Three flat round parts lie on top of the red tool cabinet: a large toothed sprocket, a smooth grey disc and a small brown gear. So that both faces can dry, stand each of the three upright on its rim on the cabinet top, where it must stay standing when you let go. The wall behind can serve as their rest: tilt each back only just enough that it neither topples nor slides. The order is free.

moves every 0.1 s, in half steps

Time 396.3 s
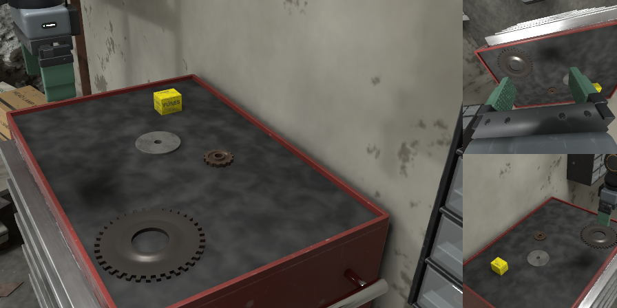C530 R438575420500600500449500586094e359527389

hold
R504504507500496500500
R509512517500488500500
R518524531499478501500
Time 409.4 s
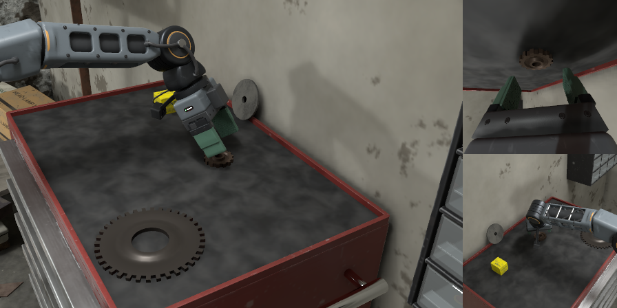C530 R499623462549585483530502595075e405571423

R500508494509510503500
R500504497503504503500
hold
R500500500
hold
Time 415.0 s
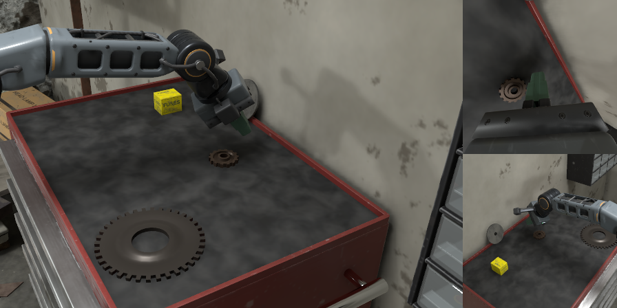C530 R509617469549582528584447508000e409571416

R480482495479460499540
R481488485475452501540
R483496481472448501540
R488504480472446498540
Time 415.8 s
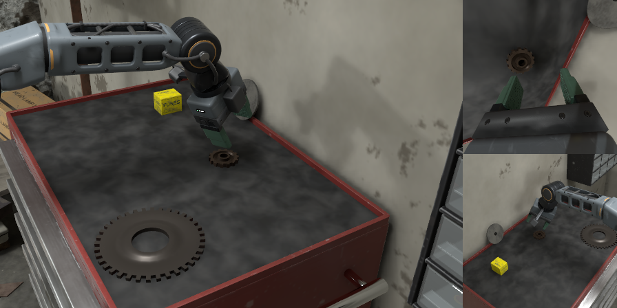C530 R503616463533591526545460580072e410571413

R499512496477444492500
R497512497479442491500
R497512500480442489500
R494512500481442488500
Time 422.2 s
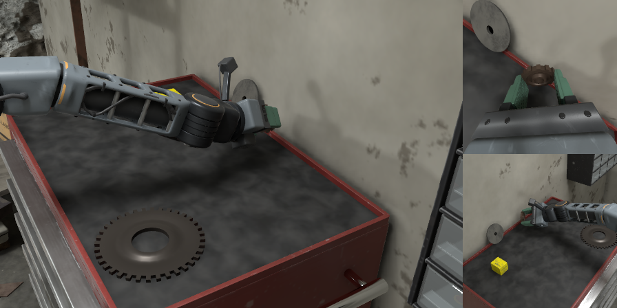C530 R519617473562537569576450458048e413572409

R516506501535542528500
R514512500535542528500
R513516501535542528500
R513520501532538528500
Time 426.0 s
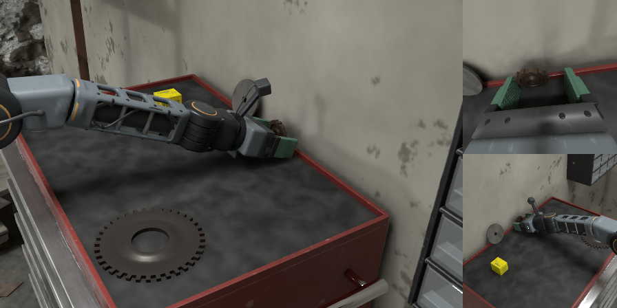C530 R527627475579538548552500414083e414583416

hold
hold
hold
hold
R497498497
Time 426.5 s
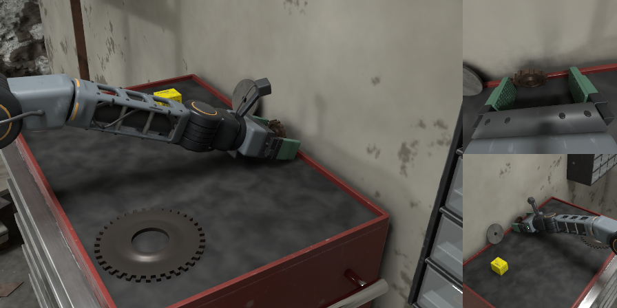C530 R527627475579538548551500414094e414583416

R494496497
R491494495
R491494495
R491494495
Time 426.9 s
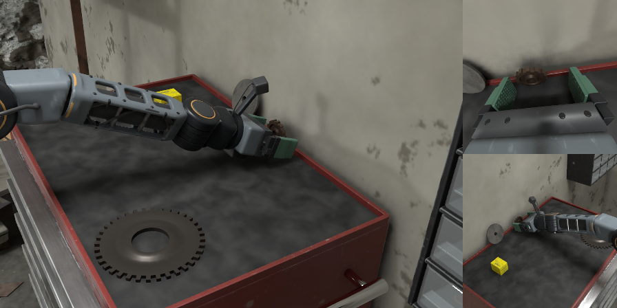C530 R525625474579538548552500414094e413580415

R487494493
R476486485499498501500
R460476475497498503488
R446474464496496510500
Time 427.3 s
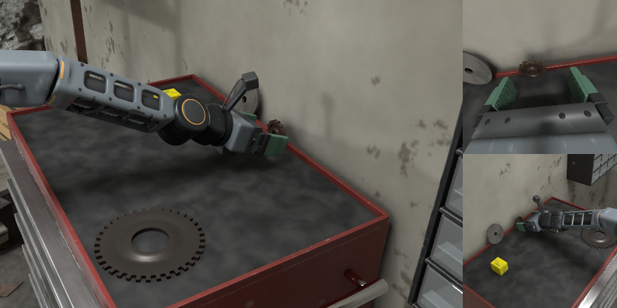C530 R519621470578540548553500415094e410571413

R434482456492496517500
R431498439488498521500
R429510426485500524500
R426514421484500526500
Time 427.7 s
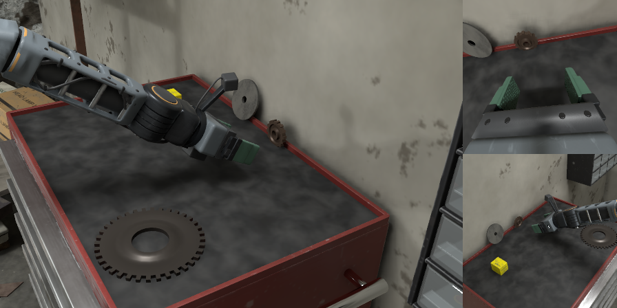C530 R504621456570556545554500416082e402554406

R425510419485496524500
R428506419484494526500
R429504418481494529500
R426502418477494536500
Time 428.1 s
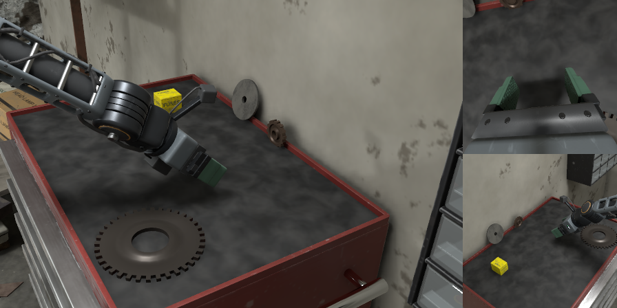C530 R489621439555573539558501418082e392543398

R425502417474498542500
R426504415468502547500
R428508419464506552500
R436514428463508550500
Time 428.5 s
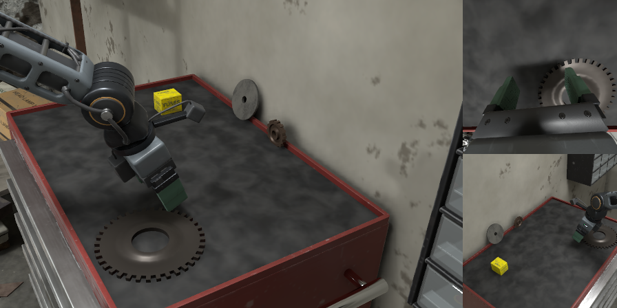C530 R473622422526595519556501417082e386538394

R448518439466510547500
R464520454474510539500
R477520469481506529500
R487512482488504516500
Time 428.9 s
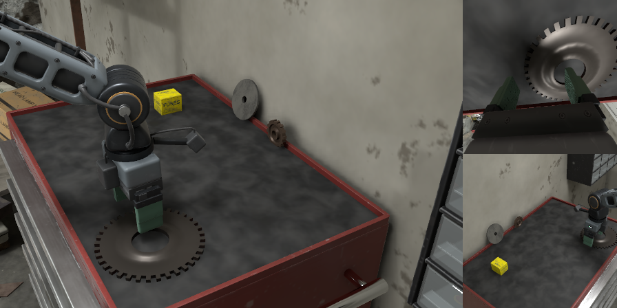C530 R466626414502600502552500414082e390540394

R494506492493502507500
hold
hold
R500508497
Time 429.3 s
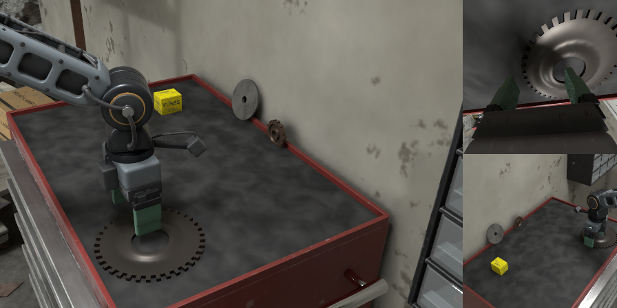C530 R465627413500600500551500414082e390541394

R499516496
R499520496
R500520497
R500514500
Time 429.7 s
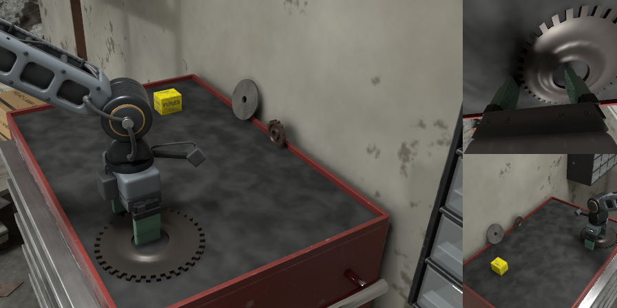C530 R465631412500600500551500414082e392542394

R500508500
R500504500
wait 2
R500504500500500500460
R500504500500500500460
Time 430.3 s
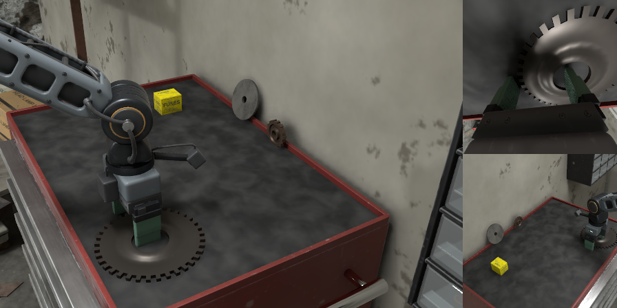C530 R465632412500600500551500414081e392542394

R500502500500500500460
hold
R501502499500500500460
R501502499499500499460
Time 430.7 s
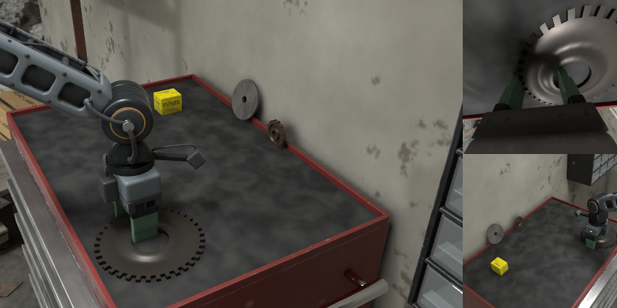C530 R465632412500600500551500414060e392542394

R500502500500500500460
R500502500500500500490
R500502500499500499490
R500502500499500499490
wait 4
R500490500
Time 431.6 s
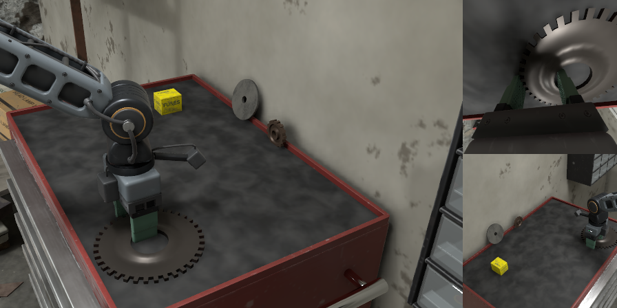C530 R465631412500600500551500414058e392542394

R504476501500500497500
R521460509505498491500
R543454519512496484500
R569452533521492473500
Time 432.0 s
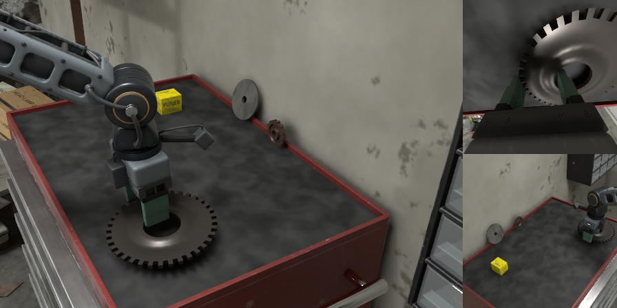C530 R471624415507599508553503415058e391541394

R589452543528490463500
R597456546532492456500
R600460546534494453500
R604460547534494450500
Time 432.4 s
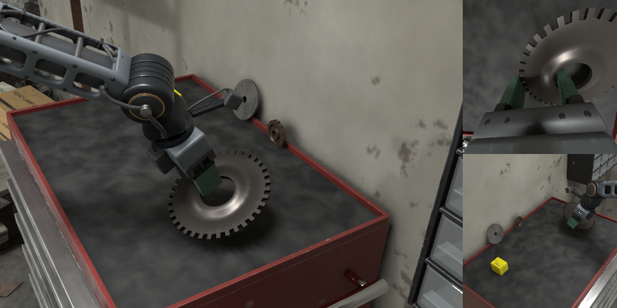C530 R493615426536587534560506420058e395544393

R607462550534496447500
R607466553533502448500
R607470553530506448500
R603472552526506450500
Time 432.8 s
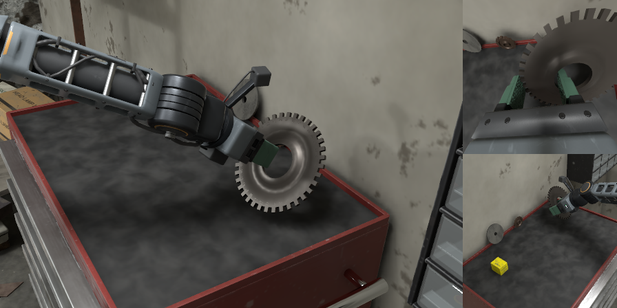C530 R516609438563558551562502421058e404553395

R596476550523508456500
R589484546522512460500
R580492546519512463500
R564502540518510470500
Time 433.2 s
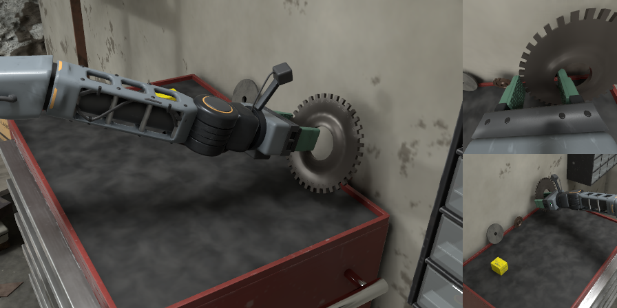C530 R534607449579530553556499417058e414569400

R549510530514510477500
R533510521510508484500
R522508515507504487500
R510502507
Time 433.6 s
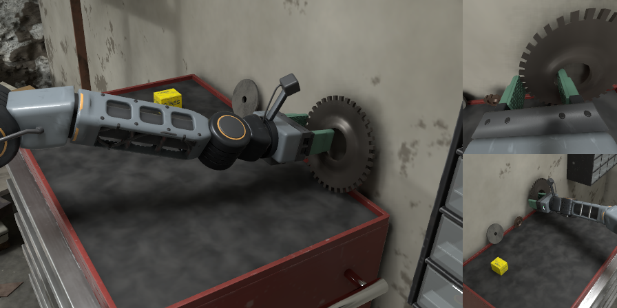C530 R541611453584518551552500415058e419583404

R503500503501502496500
hold
hold
hold
R500496500
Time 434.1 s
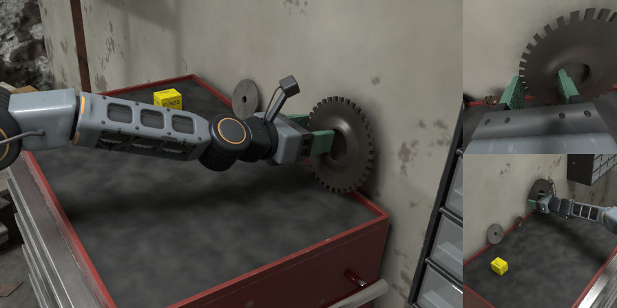C530 R541611453585517551551501414058e419584404

R501496501
R506498503
R509498505
R510498507
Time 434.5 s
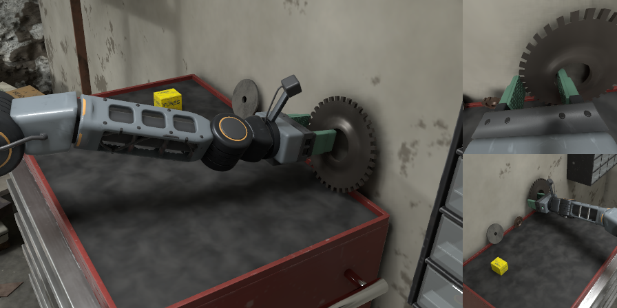C530 R542611454585517551551500414058e420587405

R510496507
R509498505
R506500503
R506500503
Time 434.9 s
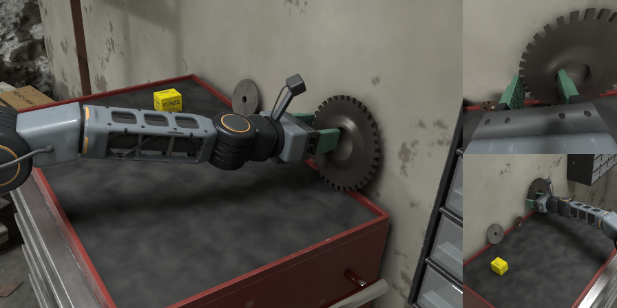C530 R544611455585517551551500414058e421593405

R504500501
R501504501
R501506501
hold
